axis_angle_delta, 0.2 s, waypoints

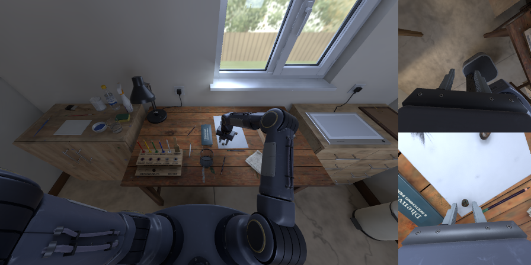R 590 -169 31, 0 0 -100, -49 -87 0, 35. L 31 470 283, 0 0 -100, 76 -65 0, 47. Base. Head 0 50. Camera 49 0 780, 64 0 -77, 0 -100 0

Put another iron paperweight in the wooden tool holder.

right position: 0.0 0.0 -1.1; rotation: -0.05 -1.00 0.00 0.5; gripper: 3.2
base: 0.0 0.0 0.0
